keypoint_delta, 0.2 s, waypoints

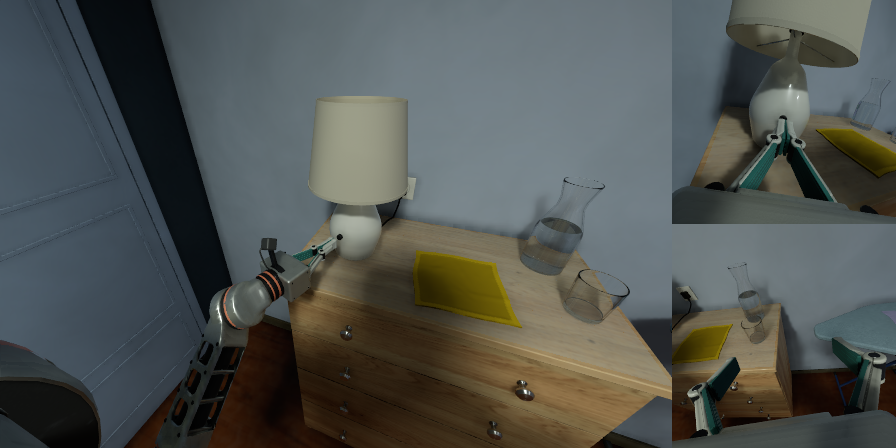R 615 268 113, 24 45 86, 97 -6 -24, 144. L -15 374 526, 64 0 77, 77 0 -64, 0. Camera 466, 0 51 86, 100 0 0

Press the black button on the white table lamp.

R500500500496500501504500499 L504499506
